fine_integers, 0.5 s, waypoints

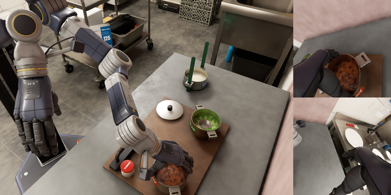R 495 30 315, 0 0 -100, 88 -48 0, 96, tips 15 -12 123, 21 106 124, 4 106 125, -13 107 122, -28 104 102. L 668 269 75, 0 0 -100, -54 -84 0, 96, tips 16 14 122, 21 -112 120, 4 -111 124, -13 -107 121, -28 -104 102. Base. Camera 890 1 738, -56 44 -70, 62 78 -1
49516,2997,31462,-27038,-15942,7,9600,1492,-1204,12306,2112,10564,12424,394,10632,12533,-1256,10667,12163,-2815,10435,10223,66771,26876,7550,-30115,8862,-59,9600,1619,1410,12176,2099,-11186,12036,363,-11105,12379,-1306,-10740,12127,-2826,-10428,10209,0,0,0

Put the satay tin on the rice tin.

49367,3048,31534,-27044,-15944,4,9600,1492,-1200,12307,2112,10562,12425,393,10631,12533,-1256,10666,12164,-2815,10434,10224,60560,36198,13510,-29527,10808,-81,9569,1373,-739,12525,2020,-10144,12398,457,-9853,12551,-1202,-10226,12299,-2810,-10381,10261,4,-3,-1
